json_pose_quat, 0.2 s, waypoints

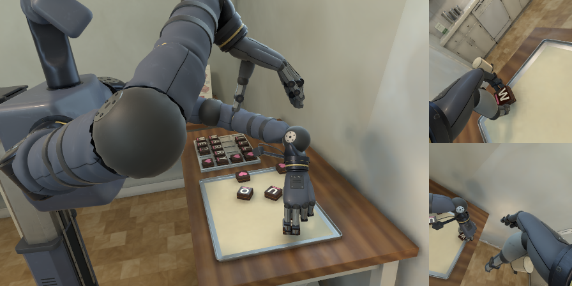R 489 -142 407, 0 0 -100, 100 0 0, 96, tips 15 -12 123, 21 106 124, 4 106 125, -13 107 122, -28 104 102. L 558 -81 51, 0 0 -100, 24 97 0, 38, tips 15 -20 124, 24 -73 125, 7 -73 125, -10 -41 61, -22 -40 55. Camera 374 -742 601, 1 91 -41, 99 -5 -10
{"right": {"position": [0.489, -0.142, 0.407], "rotation": [0.001, -0.707, -0.707, 0.000], "gripper": 0.096, "thumb": [0.015, -0.012, 0.123], "index": [0.021, 0.106, 0.124], "middle": [0.004, 0.106, 0.125], "ring": [-0.013, 0.107, 0.122], "little": [-0.028, 0.104, 0.102]}, "left": {"position": [0.558, -0.081, 0.051], "rotation": [0.001, -0.122, -0.993, 0.001], "gripper": 0.038, "thumb": [0.015, -0.020, 0.124], "index": [0.024, -0.073, 0.125], "middle": [0.007, -0.073, 0.125], "ring": [-0.010, -0.041, 0.061], "little": [-0.022, -0.040, 0.055]}}

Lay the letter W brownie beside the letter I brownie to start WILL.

{"right": {"position": [0.489, -0.141, 0.408]}, "left": {"position": [0.556, -0.051, 0.070], "rotation": [0.001, -0.045, -0.999, 0.000], "gripper": 0.023, "thumb": [0.016, -0.023, 0.123], "index": [0.024, -0.071, 0.125], "middle": [0.007, -0.071, 0.125], "little": [-0.021, -0.040, 0.055]}}
